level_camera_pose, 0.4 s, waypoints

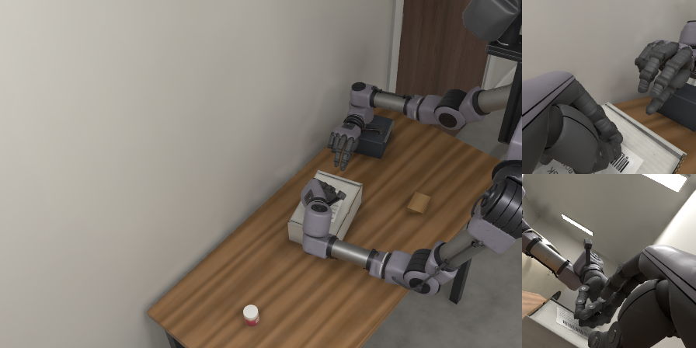R 123 1568 1390, -34 54 -77, -22 -84 -50, 38, tips 15 20 125, 23 73 125, 5 73 125, -11 40 66, -27 38 59. L 86 1591 1309, 52 70 50, 58 14 -80, 0, tips 14 -39 123, 21 -49 125, 5 -48 124, -12 -42 61, -27 -39 55. Base. Camera 1702, -6 75 66, 100 8 0
R531892598466554423478416450038t500500500i500500500m500500500r500500500l500500500 L522898577552570550558514420000t500500500i500500500m500500500r500500500l500500500 B500500500

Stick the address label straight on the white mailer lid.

Ri500500499 L523900581552570550558514420000t500497499i500498500l500500499
